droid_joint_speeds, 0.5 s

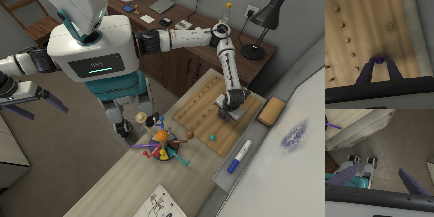R joints 127 61 -88 128 -53 105 -107, 283 -233 275, 0 0 -100, 0 -100 0, 128. L joints 99 87 -110 96 80 -86 -51, 356 566 28, -10 18 -98, 89 47 0, 39. Torso joints 366. Base. Camera 636 200 785, -47 5 -88, 19 98 -5

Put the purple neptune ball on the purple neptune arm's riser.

[0.00, 0.00, 0.00, 0.00, 0.00, 0.00, 0.00, 0.00, 0.01, 0.00, 0.02, 0.02, 0.00, -0.03, 0.01, 1.00, 0.000, 0.000, 0.000, 0.000]
